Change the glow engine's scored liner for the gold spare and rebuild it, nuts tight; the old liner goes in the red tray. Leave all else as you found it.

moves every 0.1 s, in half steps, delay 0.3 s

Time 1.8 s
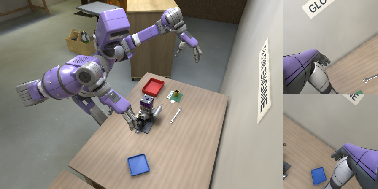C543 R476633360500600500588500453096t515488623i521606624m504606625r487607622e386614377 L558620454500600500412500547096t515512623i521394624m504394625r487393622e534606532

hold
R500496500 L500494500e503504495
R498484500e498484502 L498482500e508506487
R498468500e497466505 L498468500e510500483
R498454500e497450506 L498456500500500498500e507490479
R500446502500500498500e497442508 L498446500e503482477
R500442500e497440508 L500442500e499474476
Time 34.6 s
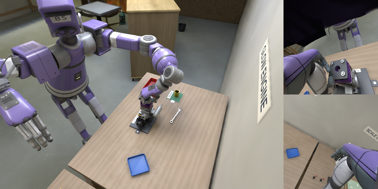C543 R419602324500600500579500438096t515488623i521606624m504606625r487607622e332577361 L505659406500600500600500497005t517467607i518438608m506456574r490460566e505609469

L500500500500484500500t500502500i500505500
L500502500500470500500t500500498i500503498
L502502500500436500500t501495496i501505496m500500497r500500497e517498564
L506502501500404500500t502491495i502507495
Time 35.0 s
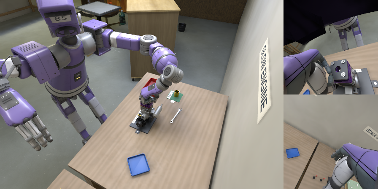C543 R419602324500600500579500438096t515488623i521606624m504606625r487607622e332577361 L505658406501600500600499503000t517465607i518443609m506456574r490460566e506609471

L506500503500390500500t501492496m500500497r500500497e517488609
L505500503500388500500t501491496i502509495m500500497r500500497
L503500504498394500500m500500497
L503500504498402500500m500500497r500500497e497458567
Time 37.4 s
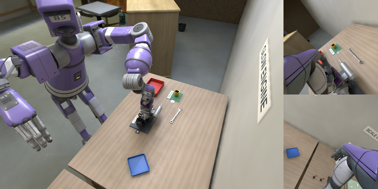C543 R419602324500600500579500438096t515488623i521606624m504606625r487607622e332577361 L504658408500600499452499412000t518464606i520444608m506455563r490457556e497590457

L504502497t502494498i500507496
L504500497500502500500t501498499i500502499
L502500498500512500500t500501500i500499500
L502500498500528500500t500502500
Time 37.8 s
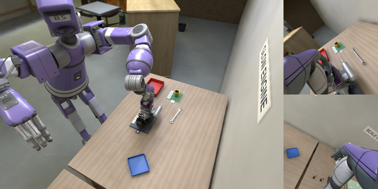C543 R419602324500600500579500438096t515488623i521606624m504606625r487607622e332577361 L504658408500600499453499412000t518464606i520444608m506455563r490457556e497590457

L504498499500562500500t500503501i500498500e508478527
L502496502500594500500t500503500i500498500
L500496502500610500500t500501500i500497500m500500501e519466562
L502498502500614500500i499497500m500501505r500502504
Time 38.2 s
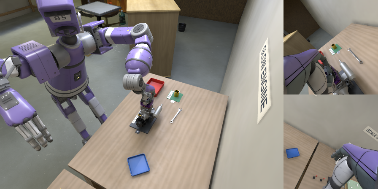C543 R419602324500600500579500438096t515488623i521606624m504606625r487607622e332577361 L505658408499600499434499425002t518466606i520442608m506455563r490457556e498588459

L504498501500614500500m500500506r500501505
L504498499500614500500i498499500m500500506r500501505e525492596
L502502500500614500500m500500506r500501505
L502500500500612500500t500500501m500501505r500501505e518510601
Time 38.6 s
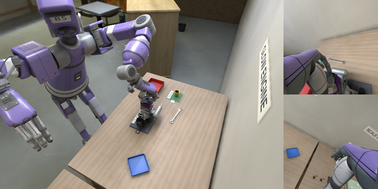C543 R419602324500600500579500438096t515488623i521606624m504606625r487607622e332577361 L505658408499600500400499496005t518467606i519439608m506456567r490458559e502583475

L502502500500612500500m500500502r500501504
L504500499500610502500m500500502e504508576
L504502499498596502500
L503498495498578502500
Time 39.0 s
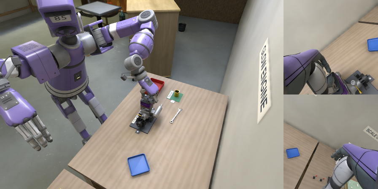C543 R419602324500600500579500438096t515488623i521606624m504606625r487607622e332577361 L505658408500600502438499579005t518467607i518438608m506457573r490459565e506585495

L503500495500572500500
L503500495498572500500e512548513
Re500502500 L502502498500574500500e517580506
L502500500500580500500e517592490
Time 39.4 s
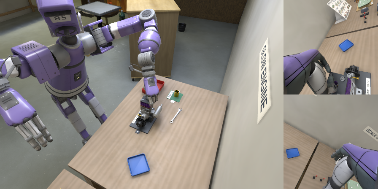C543 R419602324500600500579500438096t515488623i521606624m504606625r487607622e332577361 L506658407500600502486498599005t518467607i518438608m506457574r490459566e507587502

L502498498500590500500e512586466
L498502498500604500500
L496504499500612500500
L497498496498614500500
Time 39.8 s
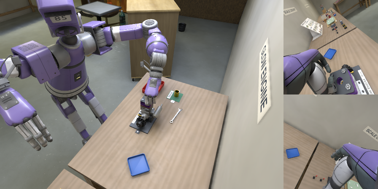C543 R419602324500600500579500438096t515488623i521606624m504606625r487607622e332577361 L506657407501600501542498591005t518467607i518438608m506457574r490459566e510604500

L495502497500618500500e482504381
L495504497502612498500e472488385
L498504498502578498500
L500500500502534498500
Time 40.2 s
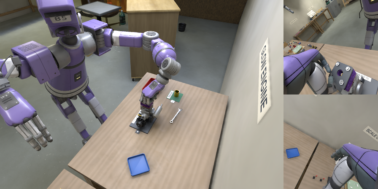C543 R419602324500600500579500438096t515488623i521606624m504606625r487607622e332577361 L505658407500600500595500531005t518467607i518438608m506457574r490459566e508610480

L502500502502508498500
hold
hold
L498500498500498498500t500499500i500502500
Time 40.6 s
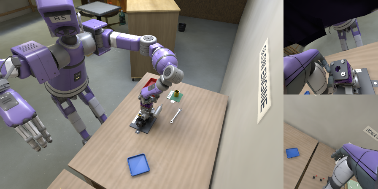C543 R419602324500600500579500438096t515488623i521606624m504606625r487607622e332577361 L505658407500600500600500496005t518467607i518438608m506457574r490459566e505609470

L498502498500496500500t500496500i501505500
L498500500500496500500i501505500
L500500500500494500500t500497500i501506500
L500500500500486500500t500502499i500506499
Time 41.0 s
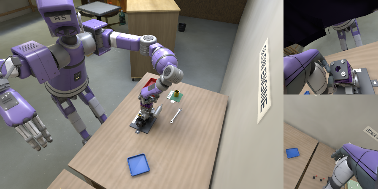C543 R419602324500600500579500438096t515488623i521606624m504606625r487607622e332577361 L505659406501600500600499497002t518466607i518440608m506457574r490459566e505609470

L500502500500470500500t500500498i500502498
L504502499500436500500t501496497i501505496m500500497r500500498e519496562
L506500501500404500500t501491495i501507495r500500497
L506500503500388500500t501491496i501507496m500500497
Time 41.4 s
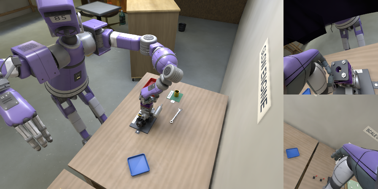C543 R419602324500600500579500438096t515488623i521606624m504606625r487607622e332577361 L505659406501600500599499514001t517466606i519445608m506457574r490459566e507610473

L504498501498386500500i502509496m500500497r500500497e510480604
L502498502498394500500t501492497m500500497r500500497
L502498502498400500500m500500497e497458567
L502500502498408500500m500500497r500500497
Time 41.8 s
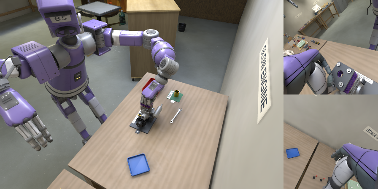C543 R419602324500600500579500438096t515488623i521606624m504606625r487607622e332577361 L506659406501600502568498573000t517464605i519445608m506456571r490459563e510607493

L500500502498416500500e492450529
L498502502498420502500m500500497r500499497
Re502498500 L498502502500418502500e498486502
L498502502500414500500i500508494m500500497r500499498
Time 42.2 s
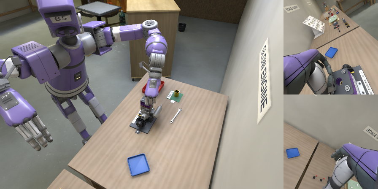C543 R419602324500600500579500438096t515488623i521606624m504606625r487607622e332577361 L506659407501600501507499600000t517464606i520445608m506456567r490459559e509598503

L500502502500406500500
L500500502500398500500
L498500502500390500500m500499499r500499499e497490418
L498500500502384498500
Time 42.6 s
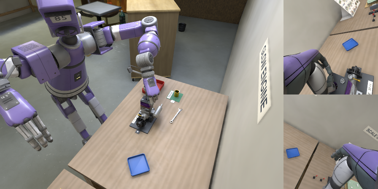C543 R419602324500600500579500438096t515488623i521606624m504606625r487607622e332577361 L506659407499600501447499585000t517464606i519445608m506456563r490458556e509596501

L498500500502384498500e485492391
L498500500502384498500
L498500498502384500500e472496395
L496502499502386502500e461470402
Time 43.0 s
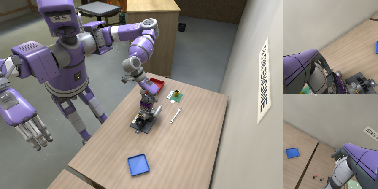C543 R419602324500600500579500438096t515488623i521606624m504606625r487607622e332577361 L506659408499600499402499521000t517464606i519445608m506455563r490457556e508594483

L498502498504384499500e451454406
L498500498504386499500e457476421
L498500498502398500500
L500500498502438502500
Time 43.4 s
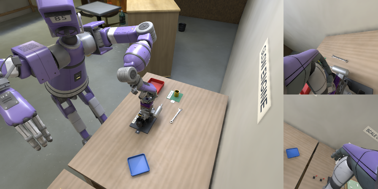C543 R419602324500600500579500438096t515488623i521606624m504606625r487607622e332577361 L505659408499600499418499443000t516464606i519445608m506455563r490457555e500589464

hold
L500500500
hold
Lt502495498i501506497
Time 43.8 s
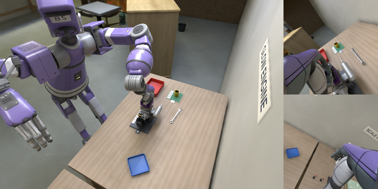C543 R419602324500600500579500438096t515488623i521606624m504606625r487607622e332577361 L505659408500600499453499412000t516464606i519445608m506455563r490457555e497591456

L500500498t500499499i500501499
L500500498500504502500t500501500i500499500
L500500498500514502500t500502500i500499500
L500498498500534500500t500503501i500498500e504486512
L500496500500568500500t500503500i500498499
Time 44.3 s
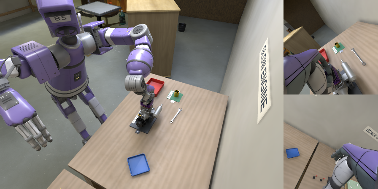C543 R419602324500600500579500438096t515488623i521606624m504606625r487607622e332577361 L505659408500600499452499412000t516465605i519444608m506455563r490457555e497591456

L500496502500598500500t500501500i500498499e515464550
L500498502500612500500t500499500
L502498502502614500500t501499500i500498500m500501503r500501503
L502498502500614500500m500501507r500502506e526488587
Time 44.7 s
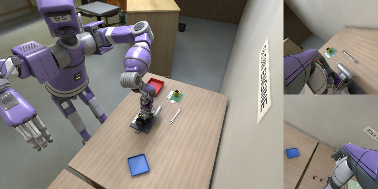C543 R419602324500600500579500438096t515488623i521606624m504606625r487607622e332577361 L505658408500600499419499442005t516468606i518441607m506455563r490457555e499586463

L502500500500616502500t501500500m500501509r500503507
L502500500500612502500r500501506e522504602
L502502500500612500500t501500501m500500504r500500504
L502500500500610500500m500500503r500500503e513518595
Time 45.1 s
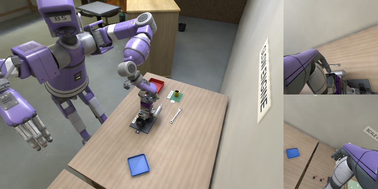C543 R419602324500600500579500438096t515488623i521606624m504606625r487607622e332577361 L505658408499600500402499521004t516467606i518439607m506457569r490460561e504583481

L504500499498604502500
L506500497498590502500e502512548
L504502497498580502500
L504500497500572500500
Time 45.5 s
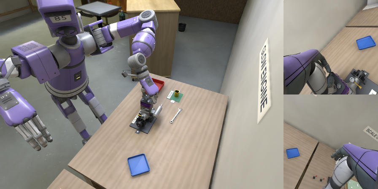C543 R419602324500600500579500438096t515488623i521606624m504606625r487607622e332577361 L505658408500600501446499584004t517467607i518439607m506457574r490460566e507586499

L504500497500572500500e511546507
L501500496500572500500e514574502
L502500498500578500500e515588492
L500500498500590500500e511584464
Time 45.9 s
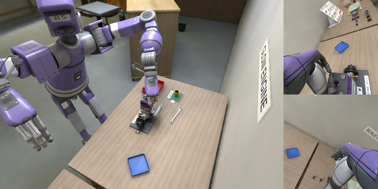C543 R419602324500600500579500438096t515488623i521606624m504606625r487607622e332577361 L506658407500600501499499600004t517467607i518439607m506457574r490460566e508591503

L500500498500606500500
L498502498500614502500
L497500496498614500500
L495504497500616500500e481504388
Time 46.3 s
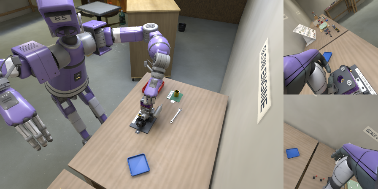C543 R419602324500600500579500438096t515488623i521606624m504606625r487607622e332577361 L506658407501600501559498580004t517467607i518439607m506457574r490460566e510608496

L494506499500612498500e475488386
L496502499502580498500
L500500498502532498500
hold
